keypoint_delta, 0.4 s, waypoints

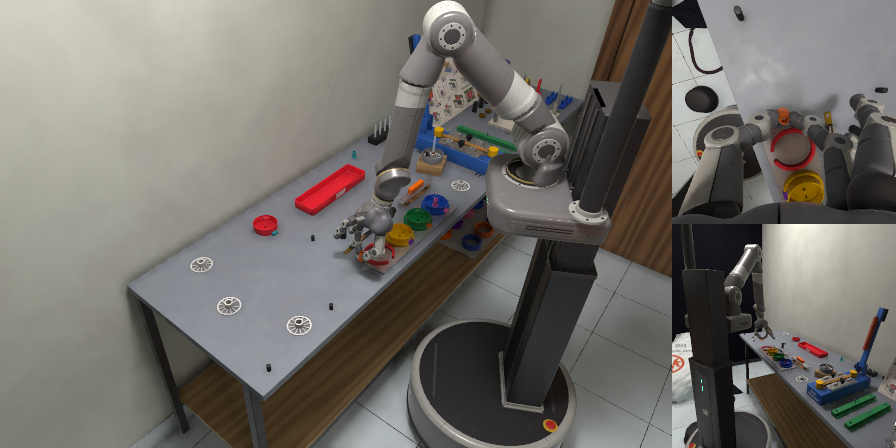R 80 1056 1190, -26 96 -5, -53 -10 84, 10, tips 0 -18 175, 30 94 176, 0 15 178, -30 102 174. Base. Camera 1949, 0 62 78, 100 0 0

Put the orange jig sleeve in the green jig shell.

R566500591503498496506500475t500509497i500500500m500485494r500506496 B500500500
